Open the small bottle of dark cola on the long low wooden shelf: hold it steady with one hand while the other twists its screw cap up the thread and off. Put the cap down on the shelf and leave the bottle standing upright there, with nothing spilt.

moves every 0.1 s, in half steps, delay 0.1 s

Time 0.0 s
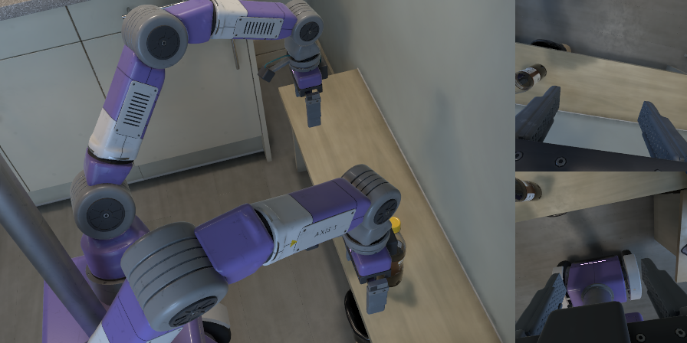C549 R518720376500600500522500402094e460638335 L499730494500600500478500598094e436648462

hold
R501504502501500498500 L503500497500504500500
R502512508503498495500 L506502492500512500500
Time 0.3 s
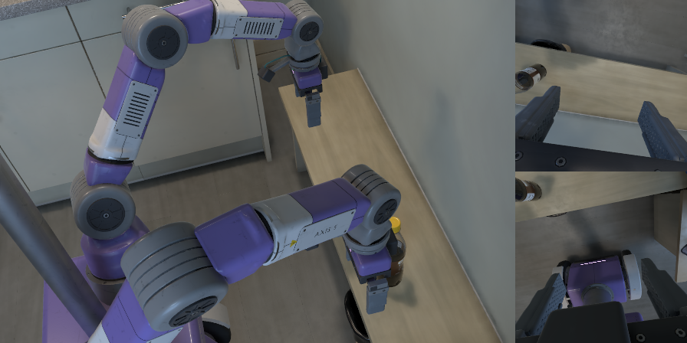C549 R518721377501600500522500402094e460638335 L500730494500600500479500598094e436648462

R502528516506494492500 L516504481500524500500
R503544526510490485500 L523506471500538500500
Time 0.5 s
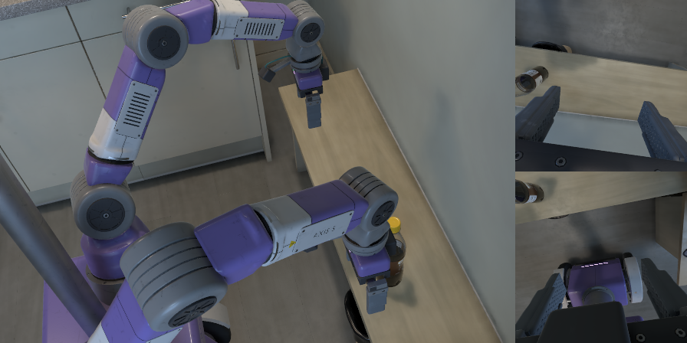C549 R518723378503600502524502403094e460638335 L501731492500600500488500599094e437649462

R507560533513488480500 L532510458500554500500
R508574543518484474500 L539514447500568500500
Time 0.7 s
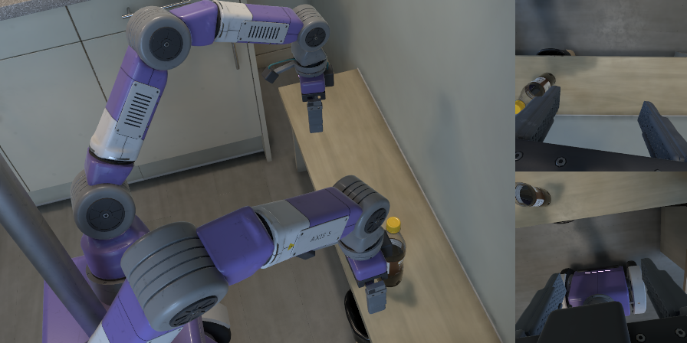C549 R519730382511599507528504404094e460638336 L504732488500600500507500600094e438649461

R510584549519482470500 L545518444500576500500
R510586551520482467500 L547520443500578500500
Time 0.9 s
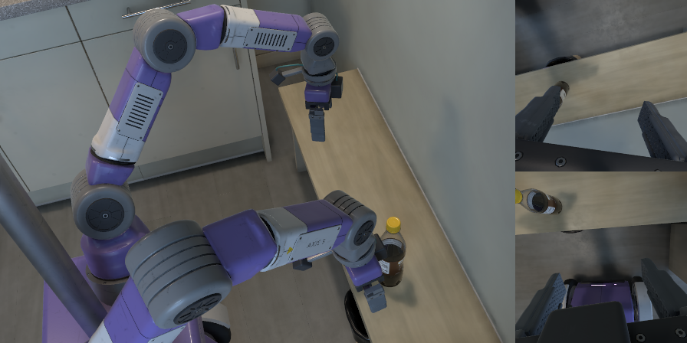C549 R520739387521597515535507407094e462639338 L509734482500600500535500594094e441651461

R509584554521482469500 L547522443500578500500
R507586554521482469500 L545524444500578500500
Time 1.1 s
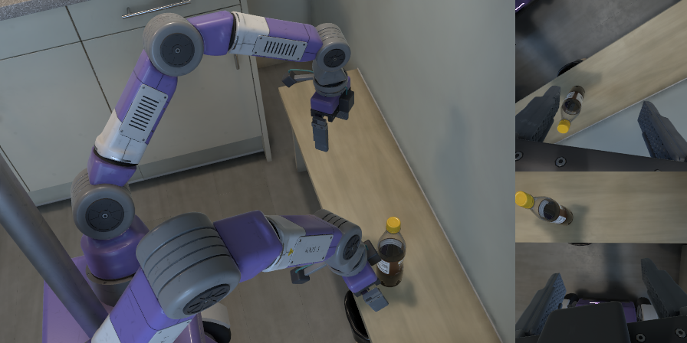C549 R521748393530592524542510410094e464641343 L514736476500600500561500579094e445653460

R507586554522480469500 L545528444500580500500
R507582554522480469500 L545528444500580500500
